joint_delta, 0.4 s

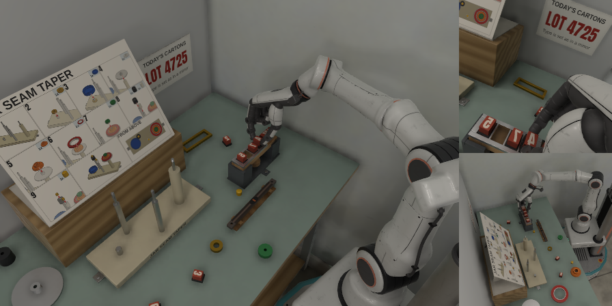R joints 20 -6 109 20 66 -58, 560 -18 120, -6 29 -96, 98 19 0, 7, tips 22 47 176, 22 87 178, 10 64 89, -14 61 79, -31 59 72. Torso joints 252. Camera -52 585 920, 55 -44 -71, -63 -78 -1

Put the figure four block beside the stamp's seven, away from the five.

R500501513510486494493t503514496i502487496m500500500r500500500l501500500
